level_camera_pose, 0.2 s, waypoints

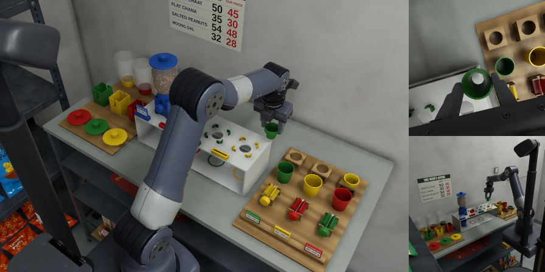R 225 845 930, 12 98 16, 82 -1 -58, 49. Base. Camera 1053, 0 69 72, 100 -1 0
R556711483512598516582499442049 B500500500

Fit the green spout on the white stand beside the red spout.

R544709485512598516582500442044
